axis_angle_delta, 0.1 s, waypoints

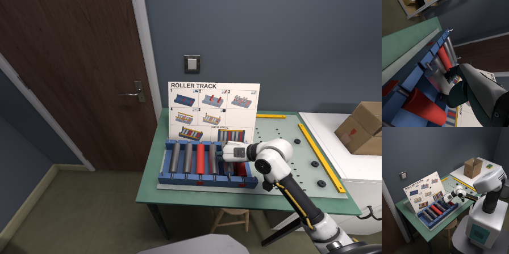R 418 -250 87, 52 -10 -85, 26 96 5, 29, tips 14 26 124, 24 70 125, 6 71 125, -10 43 56, -22 42 51. Base. Camera 70 -21 653, 69 -14 -71, -20 -98 0

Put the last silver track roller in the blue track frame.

position: 0.2 0.0 -1.4; gripper: 1.5; thumb: 0.4 3.0 -1.1; index: -0.2 -1.6 -0.5; middle: -0.1 -1.6 -0.6; ring: 0.0 -0.1 0.1; little: 0.0 0.0 0.0
base: -0.1 0.1 0.0
